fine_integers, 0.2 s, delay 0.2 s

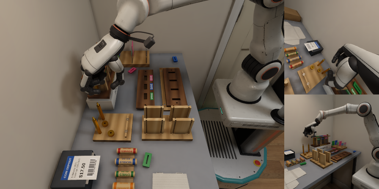R 715 257 214, 4 3 -100, 83 55 5, 20, tips 24 38 155, 24 96 157, 9 62 106, -14 57 94, -30 55 85. Base. Camera 534 638 620, 9 -67 -73, -100 -9 -3
71451,25727,21441,14767,27452,728,1979,2383,3759,15504,2436,9557,15662,887,6179,10566,-1383,5693,9355,-3049,5513,8482,0,0,0

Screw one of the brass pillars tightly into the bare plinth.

76384,31459,17482,14771,27343,963,1983,2363,3702,15460,2432,9570,15668,886,6181,10578,-1468,5667,9368,-3019,5502,8476,0,0,0
